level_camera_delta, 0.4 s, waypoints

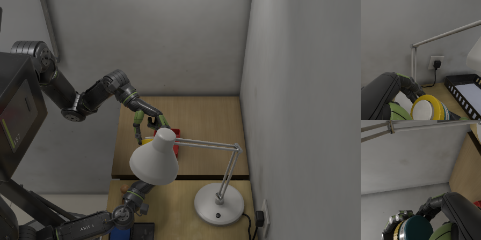R -92 1053 897, -8 -62 78, 84 39 39, 50, tips 15 14 124, 24 80 125, 6 79 126, -10 43 56, -22 42 51. L -93 1033 925, 8 66 -74, -99 12 1, 52, tips 15 -13 124, 24 -81 125, 6 -79 125, -10 -43 56, -22 -42 51. Base. Camera 1281, 0 71 70, 100 0 0

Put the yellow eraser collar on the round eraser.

R501498500496458548485t503527495i498486498m501488497r500500500l501499501 L502500495507552440485t502471494i498516498m500513497r500500500l501501501 B500501500
